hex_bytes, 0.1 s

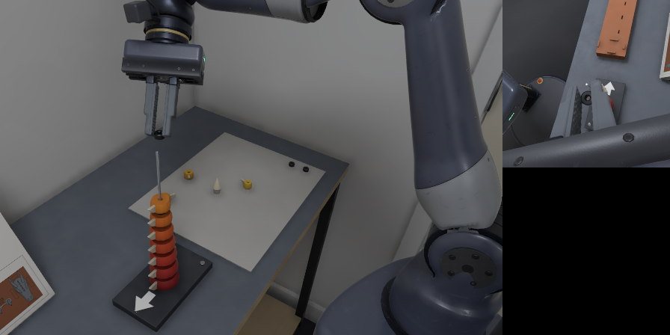R -107 330 522, -2 75 -66, -100 2 5, 14. Base. Camera 661, 5 60 80, 100 -8 0

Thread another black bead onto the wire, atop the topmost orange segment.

82C7FE833800800800FFF800800800
